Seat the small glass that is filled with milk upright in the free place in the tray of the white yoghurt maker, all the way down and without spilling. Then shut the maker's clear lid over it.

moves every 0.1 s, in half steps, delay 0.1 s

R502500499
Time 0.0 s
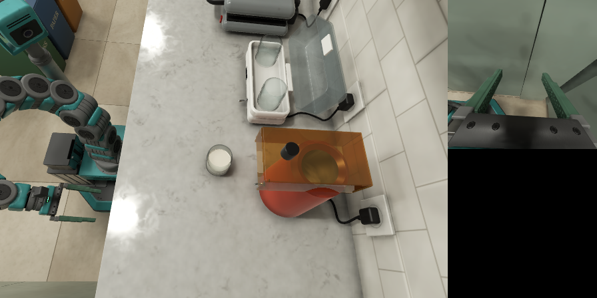C567 R421711282583556498499498400080e350666342

R502496499
R500484500e500484500
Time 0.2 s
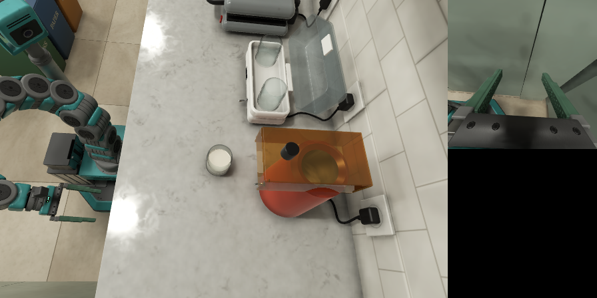C567 R421711282583556498499498400080e350665342

R501468502e500468500
R503454501e500458500
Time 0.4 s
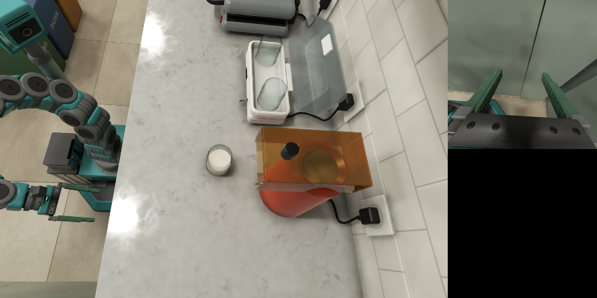C567 R421707282583556498499498400080e350662343

R502452499e500456500
R502456499e500456500
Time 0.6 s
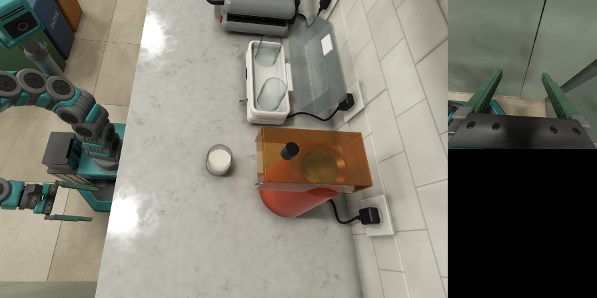C567 R421701282583556498499498400080e350657343

R503458501e500458500
R503458501e500460500
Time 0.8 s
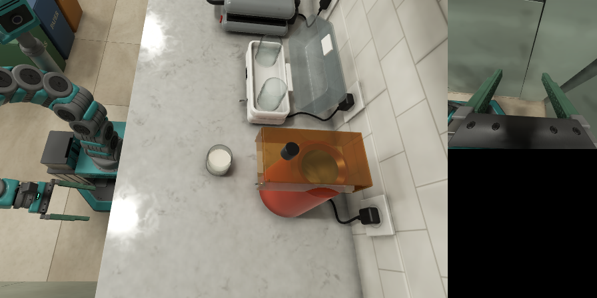C567 R421697282583556498499498400080e350652343

R502460499e500460500
R502462499e499460498
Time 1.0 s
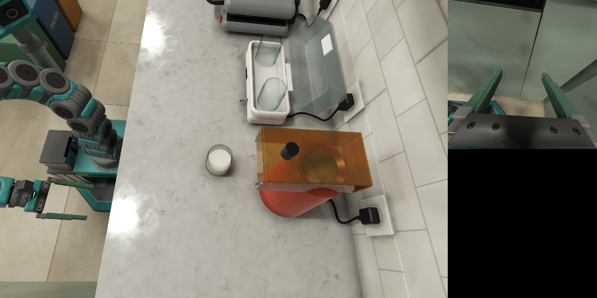C567 R421692282583556498499498400080e350648343

R502464499e497462499
R502470499e497466499
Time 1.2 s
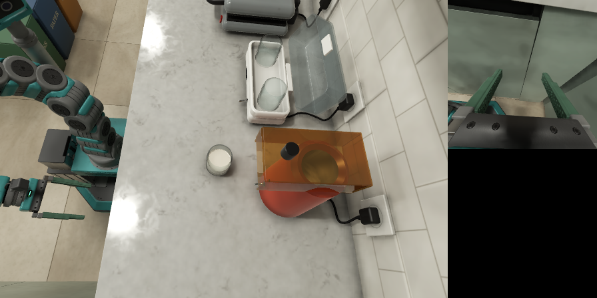C567 R421688282583556498499498400080e350643343

Re497480499
R500496500
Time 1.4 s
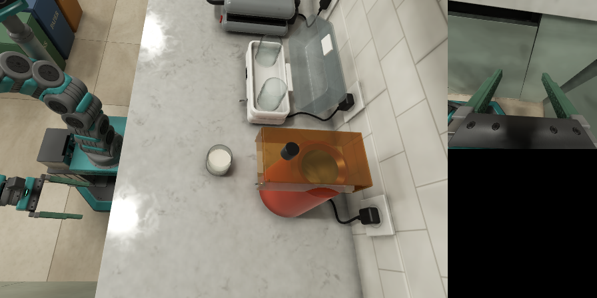C567 R421686282583556498499498400080e350641342

R500498500
hold
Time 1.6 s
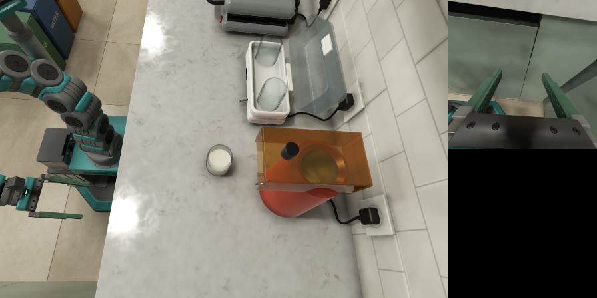C567 R421686282583556498499498400080e350641342

hold
R504486500e496502500
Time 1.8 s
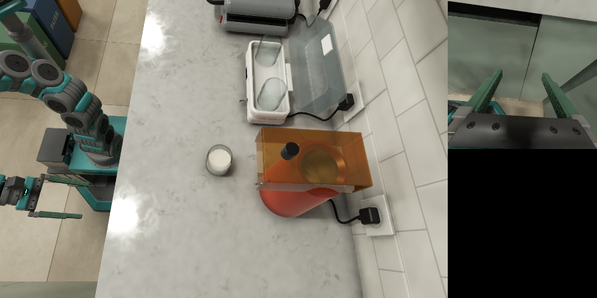C567 R421686282583556498499498400080e350641343

R507470500e498496501
R514454503e501488502
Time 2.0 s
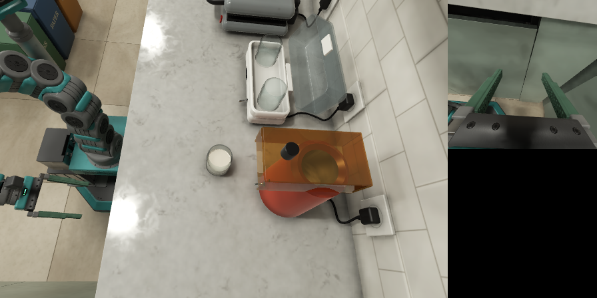C567 R421683282583556498499498400080e350640343

R521440504501500497500
R529422506501500495500e507480500
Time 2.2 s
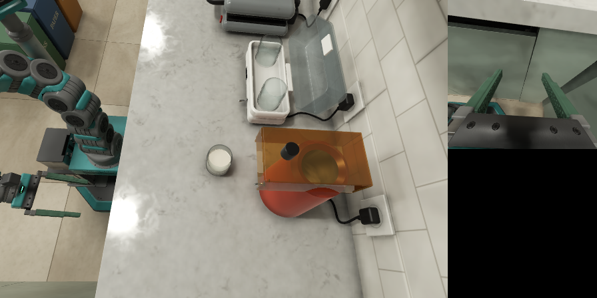C567 R423677283583555498499498400080e350638343

R539408507e510476496
R550406509500500496500e511474495
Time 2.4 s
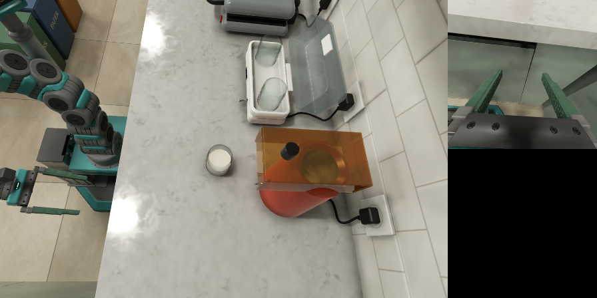C567 R427667284584555498499499400080e352635342

R558408511500500493500e516474495
R569416517500500493500e526472496
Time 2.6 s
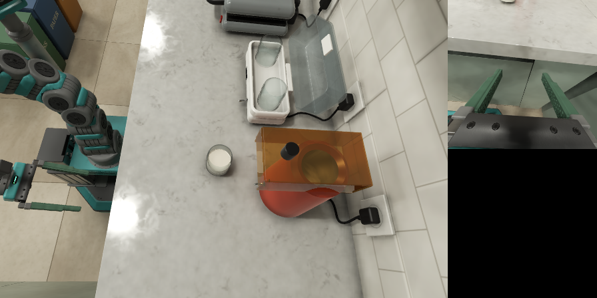C567 R433657285585553498499499400080e354632342

R577422519500500493500e526474493
R584430519e532474495
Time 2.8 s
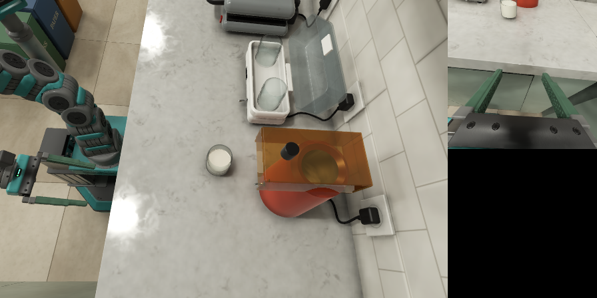C567 R441648287586552499499499400080e357628341

R589442518501500495500e535478493
R595452522500500493500e537482491
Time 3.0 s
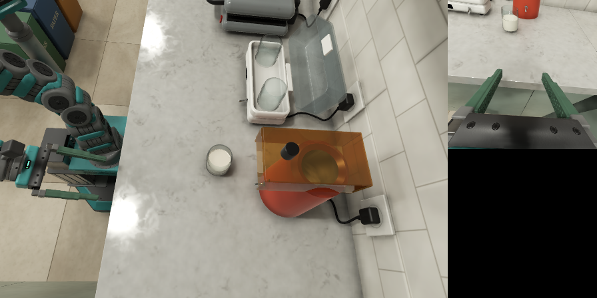C567 R450642290586551499499499400080e362625340

R598458522500500493500e545480496
R602464522500502493500e554478500
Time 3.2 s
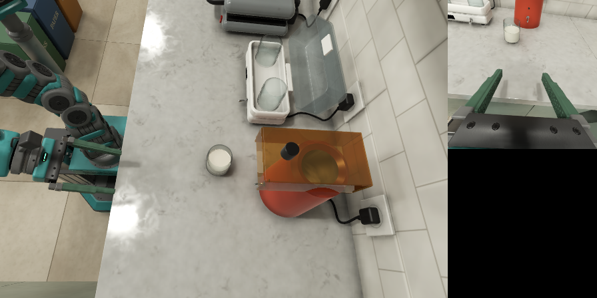C567 R461637292587549499499499400080e367623340

R605472522501502495500
R606480524501500495500
